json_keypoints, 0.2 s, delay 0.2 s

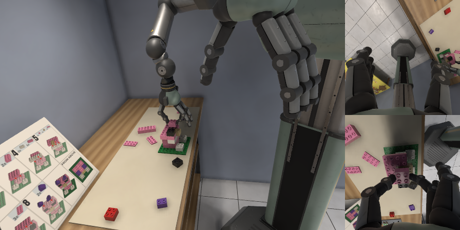R 257 -415 137, -1 -1 -100, -60 80 0, 27, tips 0 -23 145, 23 78 145, 0 21 146, -23 79 145. L 439 51 453, 0 0 -100, 0 -100 0, 126, tips 0 76 145, 23 -74 147, 0 -74 147, -23 -74 147. Base. Camera 673 204 555, -50 -73 -46, -79 60 -11
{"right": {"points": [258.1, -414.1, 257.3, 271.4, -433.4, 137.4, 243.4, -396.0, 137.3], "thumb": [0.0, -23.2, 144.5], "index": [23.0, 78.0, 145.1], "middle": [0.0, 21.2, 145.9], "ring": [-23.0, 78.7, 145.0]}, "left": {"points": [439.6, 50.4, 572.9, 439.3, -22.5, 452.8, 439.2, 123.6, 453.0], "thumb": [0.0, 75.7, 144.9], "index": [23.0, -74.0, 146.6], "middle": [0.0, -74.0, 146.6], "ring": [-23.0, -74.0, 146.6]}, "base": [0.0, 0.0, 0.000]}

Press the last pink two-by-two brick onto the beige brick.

{"right": {"points": [258.5, -415.1, 242.6, 267.4, -428.5, 122.7, 248.3, -402.9, 122.6], "thumb": [0.0, -15.2, 142.4], "index": [23.0, 78.5, 145.0], "middle": [0.0, 8.6, 141.6], "ring": [-23.0, 78.6, 145.1]}, "left": {"points": [441.1, 50.4, 572.3, 440.7, -22.5, 452.2, 440.6, 123.6, 452.4]}, "base": [0.0, -0.1, 0.000]}
